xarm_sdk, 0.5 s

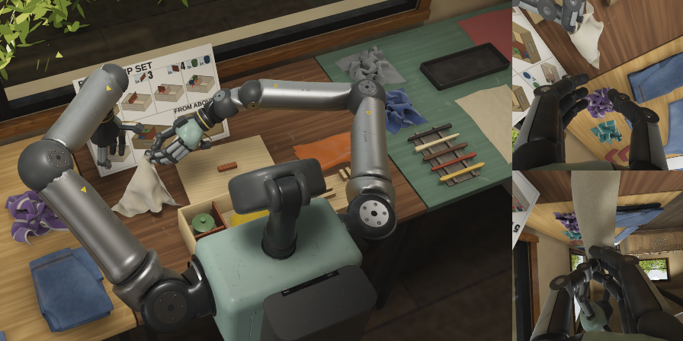R 550 101 229, -2 87 -50, -100 -2 1, 0, tips 0 -7 146, 23 -3 145, 0 8 149, -23 -4 145. L 563 214 262, 1 -1 -100, -85 52 -1, 28, tips 0 24 145, 23 -22 146, 0 -22 147, -23 -21 146. Base. Camera -525 382 1554, 55 -30 -78, -42 -91 5
right.set_servo_cartesian([549.6, 101.2, 229.1, 179.4, 60.3, -89.6])
right.set_gripper_position(0)
right.move_thumb(0.0, -7.4, 145.7)
right.move_index(23.0, -3.2, 145.0)
right.move_middle(0.0, 7.9, 149.1)
right.move_ring(-23.0, -3.5, 144.8)
left.set_servo_cartesian([563.3, 214.0, 261.7, -179.5, -0.2, -121.4])
left.set_gripper_position(190)
left.move_thumb(0.0, 23.7, 145.2)
left.move_index(23.0, -21.5, 146.4)
left.move_middle(0.0, -22.2, 146.9)
left.move_ring(-23.0, -21.4, 146.4)
base.move(0.0, 0.0, 0.0)

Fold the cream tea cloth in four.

right.set_servo_cartesian([549.6, 101.2, 229.2, 179.4, 60.3, -89.6])
right.move_thumb(0.0, 1.8, 141.7)
right.move_index(23.0, -3.0, 144.7)
right.move_middle(0.0, -2.8, 144.9)
right.move_ring(-23.0, -3.4, 144.8)
left.set_servo_cartesian([563.4, 214.1, 261.6, -179.5, -0.2, -121.4])
left.move_thumb(0.0, 23.5, 145.2)
left.move_index(23.0, -21.8, 146.3)
left.move_middle(0.0, -22.4, 146.8)
left.move_ring(-23.0, -21.7, 146.3)
base.move(0.0, -0.3, 0.0)
